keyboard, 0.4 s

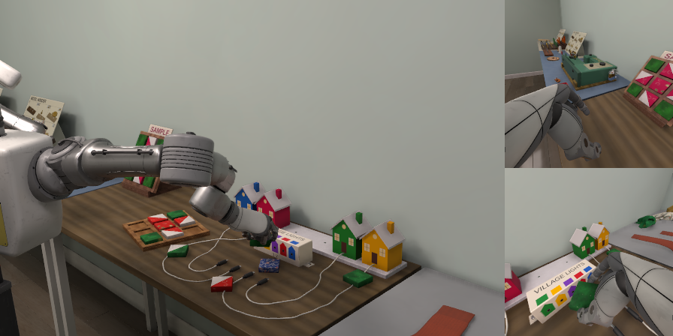R -5 652 1474, 12 79 60, 97 4 -24, 33, tips 13 17 134, 16 84 135, 7 49 68, -11 47 60. L -705 604 1946, 54 79 30, 52 -3 -85, 38, tips 13 -14 134, 16 -88 135, 7 -47 80, -11 -43 71. Base. Camera 745, -1 29 96, 100 5 0

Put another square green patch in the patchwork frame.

R> a59 r2 w67 e13 x15 L> w1
